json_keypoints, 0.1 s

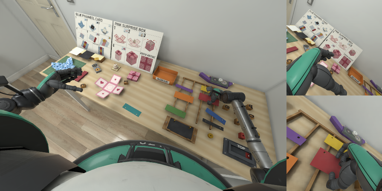R 496 -392 14, 3 8 -100, 94 -35 0, 27, tips 16 18 107, 16 76 108, 6 44 74, -10 40 65, -21 39 59. L 349 321 285, 43 -84 -34, -90 -44 -4, 96, tips 15 12 123, 21 -106 124, 4 -106 125, -13 -107 122, -28 -104 102. Base. Camera 80 8 618, 55 7 -84, 12 -99 0
{"right": {"points": [492.5, -401.9, 133.2, 474.4, -384.2, 13.6, 518.1, -400.6, 13.7], "thumb": [15.9, 18.0, 107.0], "index": [16.3, 75.8, 108.0], "middle": [6.0, 43.6, 73.9], "ring": [-9.5, 40.1, 65.5], "little": [-21.4, 39.0, 59.0]}, "left": {"points": [298.3, 421.8, 325.5, 297.4, 295.4, 283.1, 401.5, 346.5, 287.3], "thumb": [15.0, 12.0, 123.1], "index": [21.1, -105.6, 124.2], "middle": [4.0, -106.2, 125.3], "ring": [-12.6, -106.9, 121.5], "little": [-28.1, -104.4, 102.2]}, "base": [0.0, 0.0, 0.000]}

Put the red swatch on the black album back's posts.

{"right": {"points": [493.6, -401.8, 136.0, 470.8, -382.3, 16.4, 523.7, -402.2, 16.4], "thumb": [14.9, 9.0, 116.0], "index": [15.3, 84.8, 117.0], "middle": [6.0, 43.6, 74.9], "ring": [-9.5, 40.1, 66.4], "little": [-21.4, 38.7, 60.3]}}
